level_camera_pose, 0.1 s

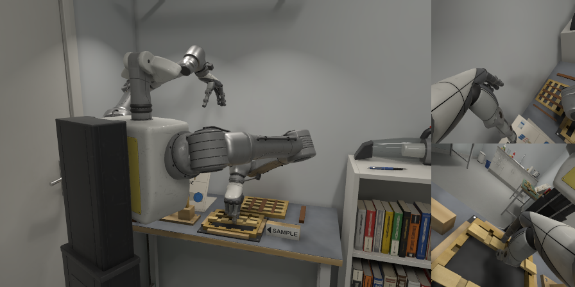R 79 554 1162, -1 100 -4, -33 -4 -94, 7, tips 16 35 134, 17 67 135, 7 49 68, -11 47 60. L -5 101 1413, 0 100 0, -65 0 -76, 104, tips 9 10 133, 25 -112 135, 6 -113 135, -11 -113 131. Base. Camera 602, 0 20 98, 100 1 0
R520639541499600496467496406007t500500500i500500500m500500500r500500500 L499525603500600500435500424104t500500500i500500500m500500500r500500500 B500500500

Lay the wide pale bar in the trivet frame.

R520639541500600496466496406000t501522492i504478492r500499501
